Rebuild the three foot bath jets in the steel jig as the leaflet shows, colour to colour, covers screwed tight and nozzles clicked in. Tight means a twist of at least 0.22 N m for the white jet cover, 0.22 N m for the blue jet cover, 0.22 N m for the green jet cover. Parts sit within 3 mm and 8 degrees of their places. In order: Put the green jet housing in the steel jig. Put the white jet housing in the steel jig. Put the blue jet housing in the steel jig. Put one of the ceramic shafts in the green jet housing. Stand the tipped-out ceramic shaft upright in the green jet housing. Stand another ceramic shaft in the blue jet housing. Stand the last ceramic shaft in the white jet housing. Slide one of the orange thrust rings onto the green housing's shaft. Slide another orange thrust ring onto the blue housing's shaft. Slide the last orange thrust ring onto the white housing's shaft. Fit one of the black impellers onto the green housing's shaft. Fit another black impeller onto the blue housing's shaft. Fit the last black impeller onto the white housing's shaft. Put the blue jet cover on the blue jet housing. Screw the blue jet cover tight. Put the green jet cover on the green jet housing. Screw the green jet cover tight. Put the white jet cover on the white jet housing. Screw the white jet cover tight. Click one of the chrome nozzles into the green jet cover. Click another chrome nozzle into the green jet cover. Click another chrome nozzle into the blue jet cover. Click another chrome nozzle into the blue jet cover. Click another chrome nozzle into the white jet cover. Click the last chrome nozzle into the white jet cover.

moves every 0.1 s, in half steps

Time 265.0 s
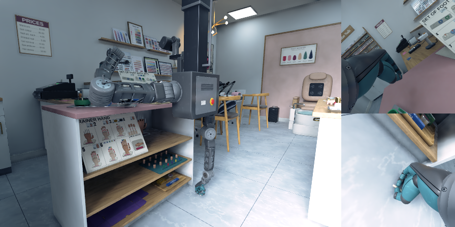C508 R564728598521598494425520562000t517536612i520553609m506543574r490540566e572586587 L391482548463588531561548436000t515459624i517447625m506456568r490459561e424503443

hold
Rt497497503i500497500
hold
Ri500497500
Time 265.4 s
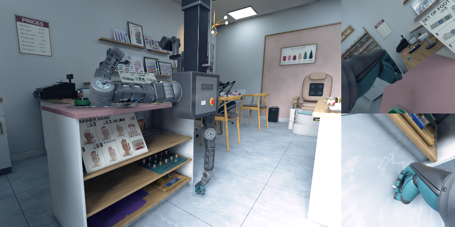C508 R564728598521598493425520563000t517536612i521551610m506543574r490540566e572586587 L390482548463588531561548436000t515459624i517447625m506456568r490459561e424503443

Ri500497500
Ri500497500
Rt499499502
Ri500497500
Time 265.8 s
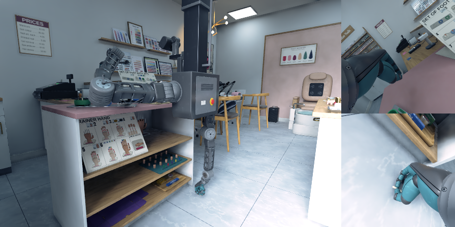C508 R563728598521598493425520563000t516534613i521549611m506543574r490540566e572586587 L390482548463588531561548436000t515459624i517447625m506456568r490459561e424503443

hold
Ri499497500
hold
Ri499497500
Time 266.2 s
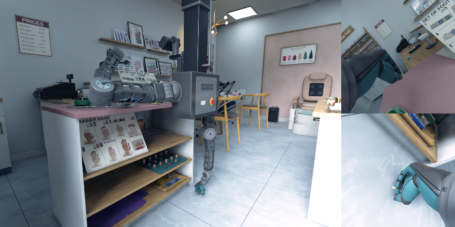C508 R563728598521598493425520563000t515533613i521548611m506543574r490540566e572586587 L390482548463588531561548436000t515459624i517447625m506456568r490459561e424503443

hold
hold
hold
Rt502509495i500499497
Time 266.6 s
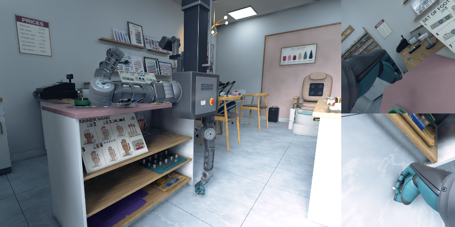C508 R563728598521598493425520563000t515533613i521547612m506543574r490540566e572586587 L390482548463588531561548436000t515459624i517447625m506456568r490459561e424503443

Rt503513492i500498493m500500499r500500499
Rt503514491i500496493m501500497r500500497
Rt502511493i500495494
R503498503502500501500t502509495m500500497r500500497
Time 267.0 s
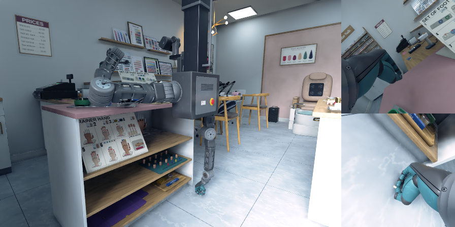C508 R564728598521598494425520562000t516537609i520551609m506543572r490540564e572587587 L390482548463588531561548436000t515459624i517447625m506456568r490459561e424503443

Rm500500497r500500497
hold
Rm500500497r500500497
hold
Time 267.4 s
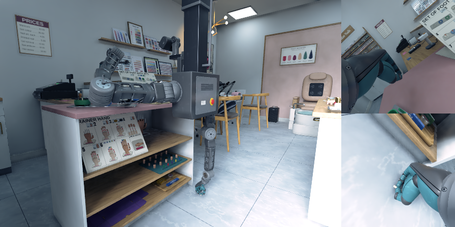C508 R564728598521598494425520563000t516537609i519551609m507544568r490540560e572586587 L390482548463588531561548436000t515459624i517447625m506456568r490459561e424503443

R501500498i502492494m500500497r500501498
Re525500506
hold
R502496501t501509496m500501498r500501499
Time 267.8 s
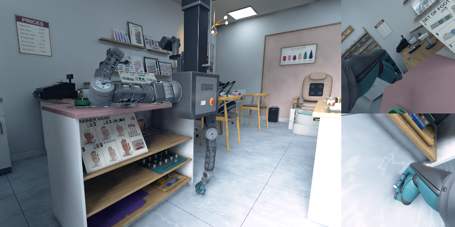C508 R564728598521598494425520563000t516537609i519551609m507544566r490541559e576586587 L390482548464588531561548436000t515459624i517447625m506456568r490459561e424503443

R500494500
R502492501
R498492499
R499490498
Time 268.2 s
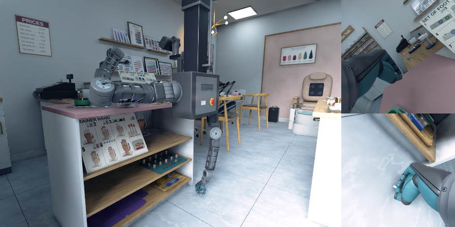C508 R564726598521598494425520563000t516537609i519551609m507545564r490542558e585585588 L391482548464588531561548436000t515459624i517447625m506456568r490459561e424503443

R498488499
R502488501
R502490501
R499494502
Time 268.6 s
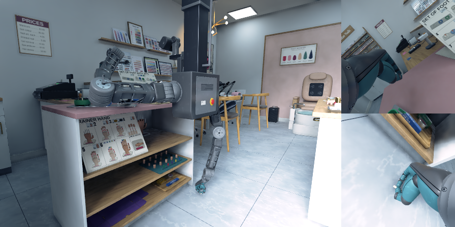C508 R564724598521598494425520563000t516537609i519551609m507545564r490542558e592584587 L390482548464588531561548436000t515459624i517447625m506456568r490459561e424503443

hold
hold
hold
hold
hold
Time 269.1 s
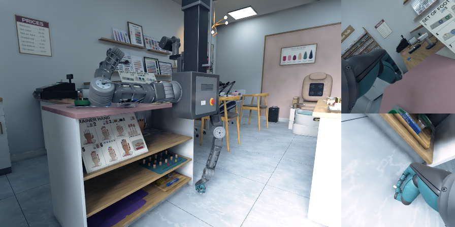C508 R564723598521598494425520563000t516537609i519551609m507545564r490542558e592584587 L390482548463588531561548436000t515459624i517447625m506456568r490459561e424503443

hold
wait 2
B497500500
B487500500
B472500500
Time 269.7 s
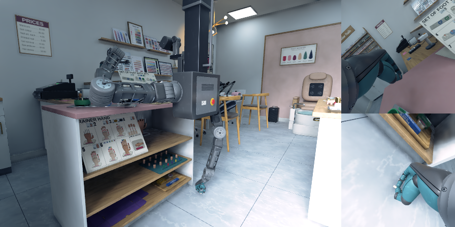C508 R564723598520598495425519563000t516537609i519551609m507545564r490542558e594584586 L391481547463588531561548437000t515459624i517447625m506456568r490459561e426503441

B458500500
B448500500
R517500486 B443500500
B443500499
